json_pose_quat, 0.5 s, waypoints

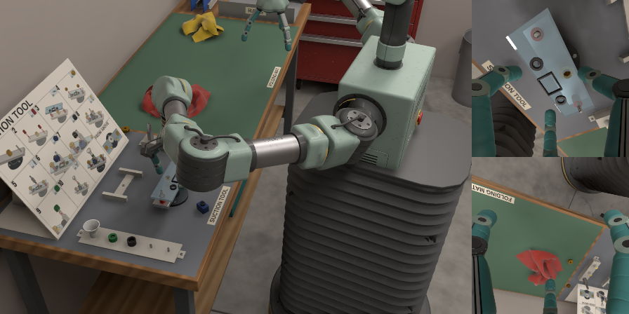R 410 -191 1058, 0 0 -100, 0 100 0, 142, tips 0 -82 147, 71 41 147, -71 41 147. L 448 313 886, 1 1 -100, 98 20 1, 82, tips 0 49 147, 43 -25 147, -42 -25 146. Base. Camera -160 1190 1784, 35 -70 -63, -90 -45 0
{"right": {"position": [0.410, -0.191, 1.058], "rotation": [0.001, 0.000, -1.000, 0.000], "gripper": 0.142, "thumb": [0.000, -0.082, 0.147], "index": [0.071, 0.041, 0.147], "middle": [-0.071, 0.041, 0.147]}, "left": {"position": [0.448, 0.313, 0.886], "rotation": [0.001, -0.633, -0.774, -0.007], "gripper": 0.082, "thumb": [0.000, 0.049, 0.147], "index": [0.043, -0.025, 0.147], "middle": [-0.042, -0.025, 0.146]}, "base": [0.000, 0.000, 0.000]}

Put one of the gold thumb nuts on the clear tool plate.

{"right": {"position": [0.410, -0.192, 1.058]}, "left": {"position": [0.469, 0.270, 0.914], "rotation": [0.000, -0.632, -0.775, -0.001], "gripper": 0.042, "thumb": [0.000, 0.027, 0.147], "index": [0.024, -0.014, 0.147], "middle": [-0.024, -0.014, 0.146]}, "base": [0.001, 0.000, 0.000]}
